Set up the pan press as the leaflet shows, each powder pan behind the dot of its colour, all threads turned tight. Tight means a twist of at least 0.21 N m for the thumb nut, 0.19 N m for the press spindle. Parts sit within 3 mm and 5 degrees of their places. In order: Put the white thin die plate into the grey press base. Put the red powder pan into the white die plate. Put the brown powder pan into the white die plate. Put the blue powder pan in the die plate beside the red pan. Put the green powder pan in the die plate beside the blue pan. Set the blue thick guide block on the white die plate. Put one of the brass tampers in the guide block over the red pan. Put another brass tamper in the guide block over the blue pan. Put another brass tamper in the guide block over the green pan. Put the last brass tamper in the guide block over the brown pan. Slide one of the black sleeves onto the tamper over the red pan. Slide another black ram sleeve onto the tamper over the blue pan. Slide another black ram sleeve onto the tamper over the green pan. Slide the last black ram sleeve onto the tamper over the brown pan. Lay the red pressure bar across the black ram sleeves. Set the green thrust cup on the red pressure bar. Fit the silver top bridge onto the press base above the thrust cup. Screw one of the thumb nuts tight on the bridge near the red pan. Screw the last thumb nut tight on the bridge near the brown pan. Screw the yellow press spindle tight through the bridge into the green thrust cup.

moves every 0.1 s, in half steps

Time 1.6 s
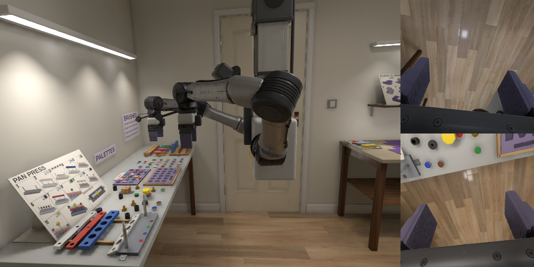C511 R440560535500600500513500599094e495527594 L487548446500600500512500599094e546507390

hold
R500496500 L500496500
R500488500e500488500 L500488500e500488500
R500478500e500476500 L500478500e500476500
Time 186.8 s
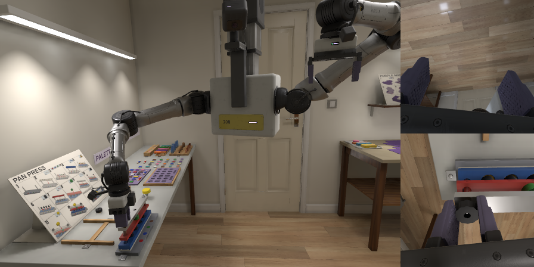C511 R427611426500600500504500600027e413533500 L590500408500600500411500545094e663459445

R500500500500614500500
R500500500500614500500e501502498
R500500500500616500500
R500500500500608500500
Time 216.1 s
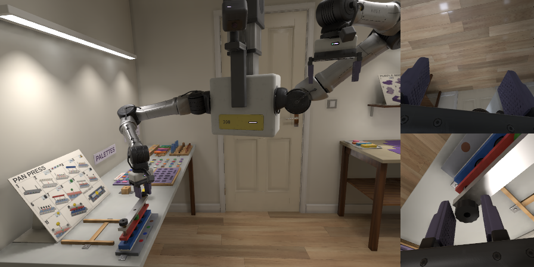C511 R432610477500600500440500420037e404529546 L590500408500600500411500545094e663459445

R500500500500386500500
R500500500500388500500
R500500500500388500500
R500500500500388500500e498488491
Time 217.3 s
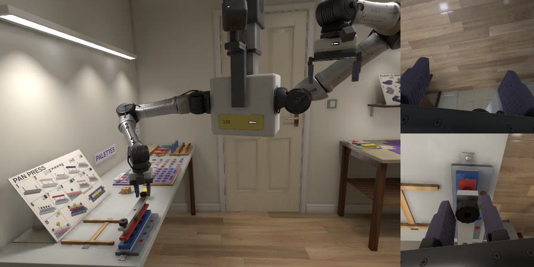C511 R432610477500600500598500519037e403526544 L590500408500600500411500545094e663459445

R498500499
hold
hold
R500500500500502500484
hold
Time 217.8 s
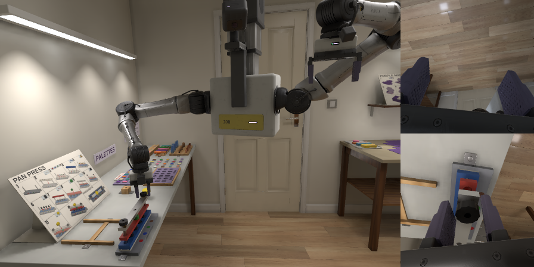C511 R432610477500600500597500524037e403525543 L590500408500600500411500545094e663459445

R500500500500500500500
hold
hold
hold
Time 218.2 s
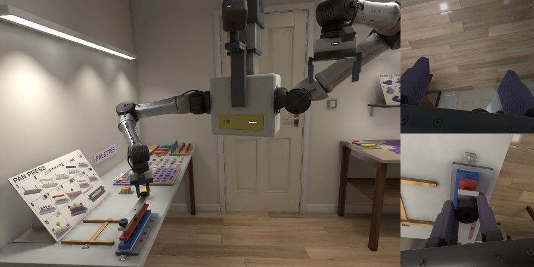C511 R432610477500600500597500524028e403525543 L590500408500600500411500545094e663459445

R500500500500526500500
R500500500500570500500
R500500500500602500500
R500500500500612500504
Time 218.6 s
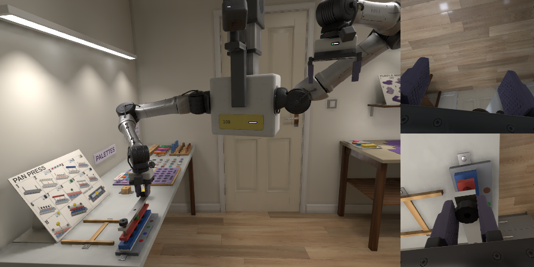C511 R432610477500600500598500482028e403526544 L590500408500600500411500545094e663459445

R498500499500614500500
R498500499500614500500
R498500499500616500500
R498500499500616500500e500500500
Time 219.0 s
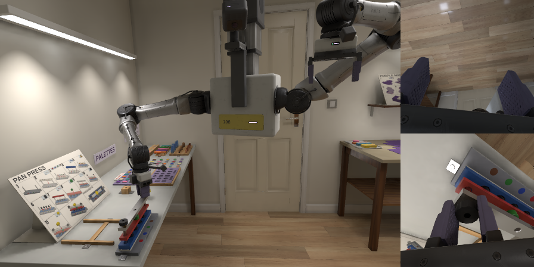C511 R432610477500600500552500415028e404529545 L591500408500600500411500545094e663459445

R498500499500614500500
R498500499500614500500
R498500499500616500500
R498500501500616500500
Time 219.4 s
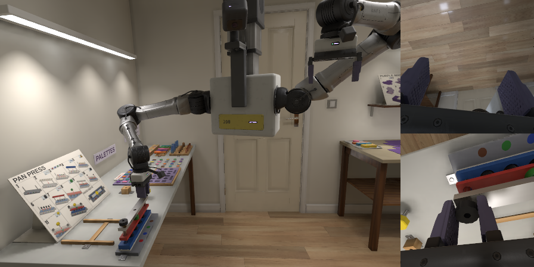C511 R432610477500600500472500404028e404529546 L591500408500600500411500545094e663459445

R498500501500616500500
R498500501500616500500e501500498
R498500501500616500500
R498500501501614498500
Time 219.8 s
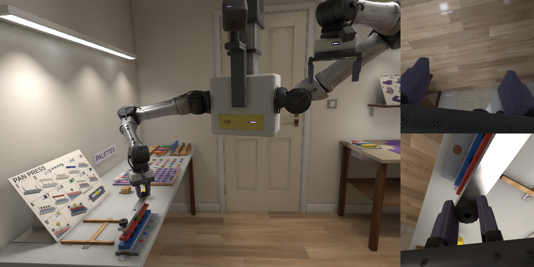C511 R432610477500600500410500457028e404530546 L591500408500600500411500545094e663459445

R499500502501614498500
R499500502500616500500
R499500502500616500500
R499500502501616498500
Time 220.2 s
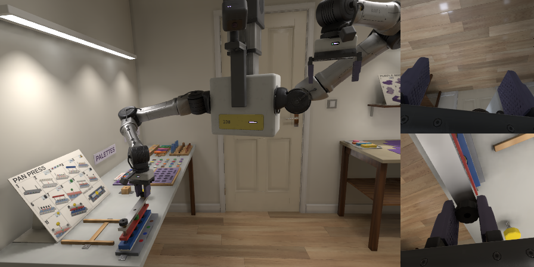C511 R432610477500600500407500538028e405532547 L590500408500600500411500545094e663459445

R499500502501616498500e501500498
R499500502500616500500
R499500502500614500500
R499500502500614500500
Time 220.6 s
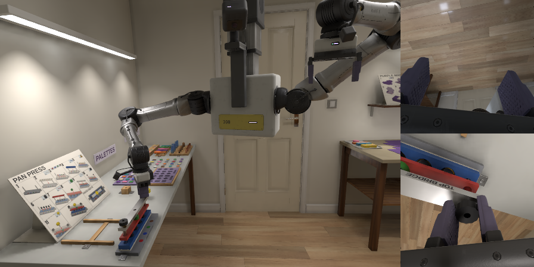C511 R432610477500600500466500594028e405533548 L590500408500600500411500545094e663459445

R500500500500614500500
R500500500500616500500
R500500500500616500500
R500500500501616498500e500500500
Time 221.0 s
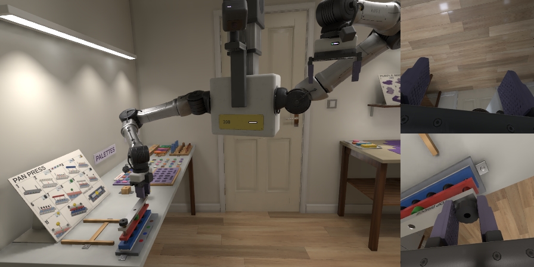C511 R432610477500600500547500588028e405535548 L590500408500600500411500545094e663459445

R500500500501590498500
R500500500500546500500
hold
hold
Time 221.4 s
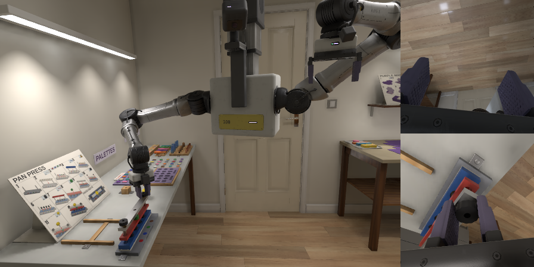C511 R432610477500600500579500562028e405535548 L590500408500600500411500545094e663459445

hold
R500500500500500500510
R500500500500500500509
hold
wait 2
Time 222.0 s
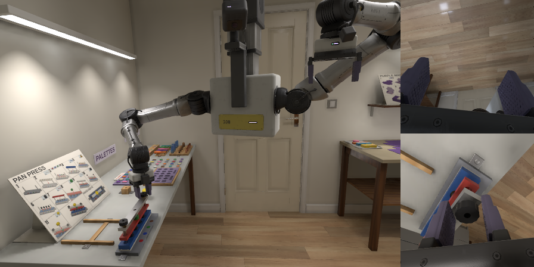C511 R432610477500600500579500562037e405535548 L590500408500600500411500545094e663459445

hold
R500500500500474500500
R500500500500430500500
R500500500500398500500
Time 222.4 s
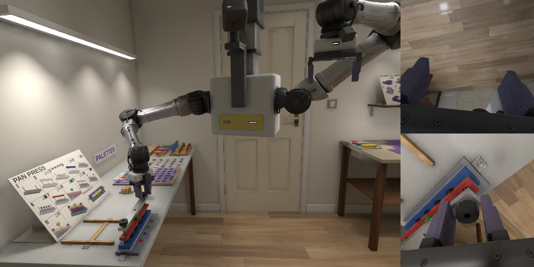C511 R432610477500600500555500584037e405535548 L590500408500600500411500545094e663459445

R500500500500386500500
R500500500500386500500
R500500500500386500500e497488497
R500500500500386500500
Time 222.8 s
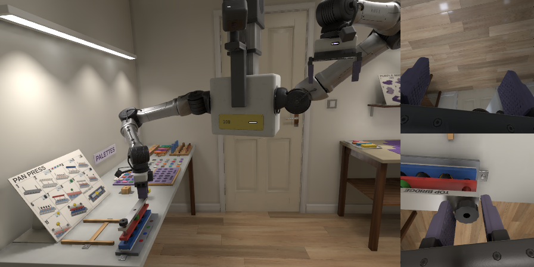C511 R432610477500600500475500597037e405534548 L590500408500600500411500545094e663459445

R498498499500384500500
R500500500500384500500
R500500500500386500500
R500500500500386500500e497490495
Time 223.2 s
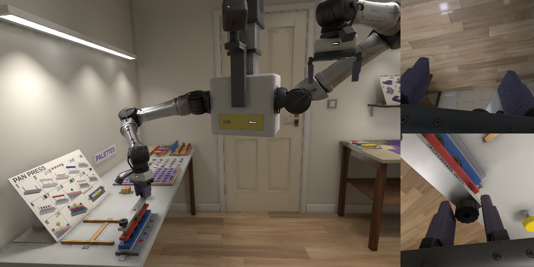C511 R432610477500600500411500546037e405533547 L590500408500600500411500545094e663459445

R500500500500386500500
R500500500500384500500
R500500500500386500500
R500500500500384500500
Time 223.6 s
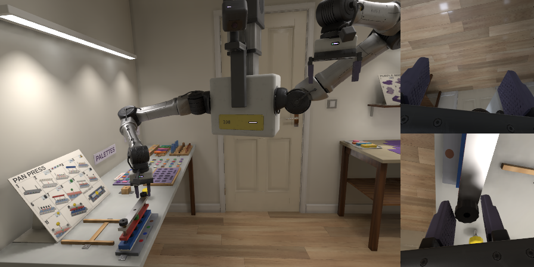C511 R432610477500600500403500475037e404531546 L590500408500600500411500545094e663459445

R500500500500386500500e498488493
R500500500500384500500
R498498499500384500500
R500500500500386500500
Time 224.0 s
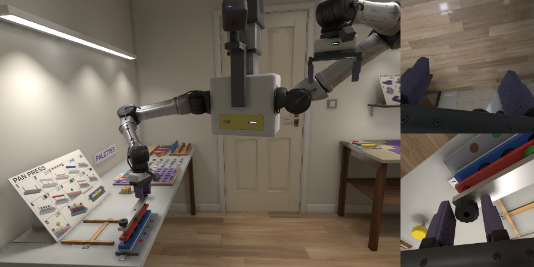C511 R432610477500600500463501407037e404529545 L590500408500600500411500545094e663459445

R502500501500386500500
R502500501500384500500
R500500500500386500500e497488495
R500500500498384499500
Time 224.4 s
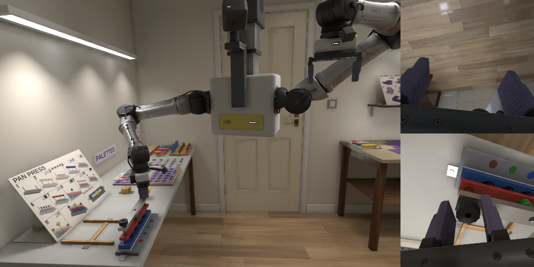C511 R432610477500600501535500406037e404528545 L590500408500600500411500545094e663459445

R499500498498386499500
R500500500500386500500
R500500500500386500500
R500500500500386500500
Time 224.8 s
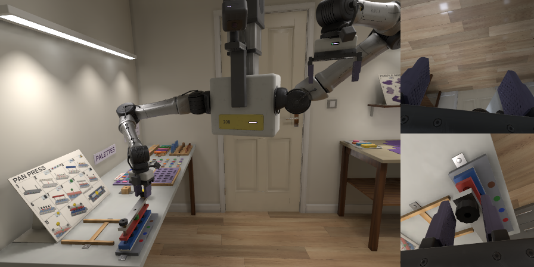C511 R432610477500600500596500473037e404527544 L590500408500600500411500545094e663459445

R500500500500384500500e498488491
R500500500500410500500
R500498500500454500500
R499500502500488500500
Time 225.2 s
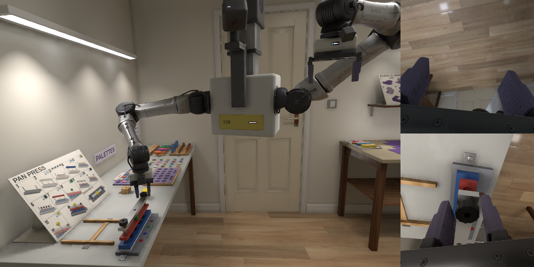C511 R432610477500600500597500524037e403526543 L590500408500600500411500545094e663459445

R500500500
hold
R500500500500500500484
hold
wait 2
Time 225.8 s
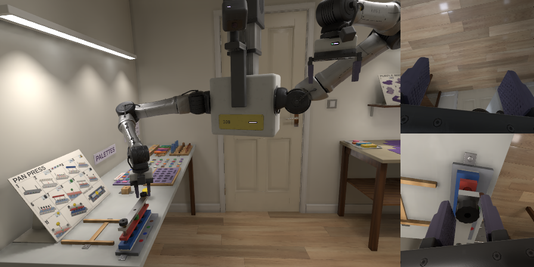C511 R432610477500600500597500524037e403526543 L590500408500600500411500545094e663459445

hold
hold
R500500500500526500500
R500500500500570500500
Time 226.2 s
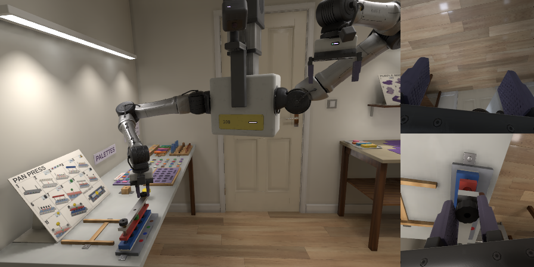C511 R432610477500600500598500518029e403526543 L590500408500600500411500545094e663459445

R500500500500602500500
R498500499500614500500
R498500499500614500500
R498500499500614500500e500500500
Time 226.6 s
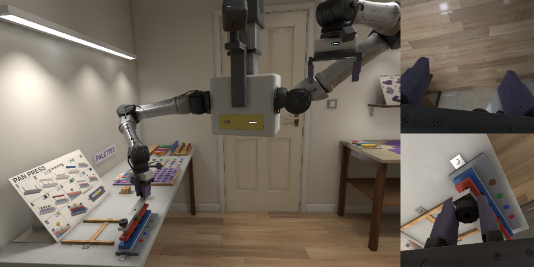C511 R432610477500600500583500444029e404528545 L591500408500600500411500545094e663459445

R498500499500616500500
R498500499500616500500
R498500499500616500500
R498500499500614500500
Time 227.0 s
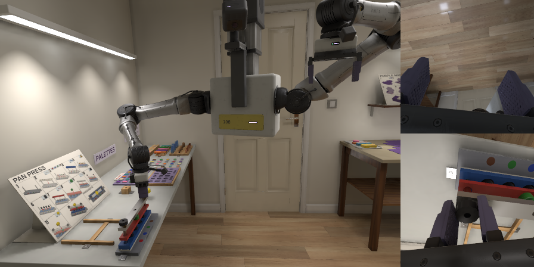C511 R432610477500600500513500401029e404529545 L591500408500600500411500545094e663459445

R498500499500616500500
R498500501500616500500
R498500501500614500500e501504502
R498500501500616500500
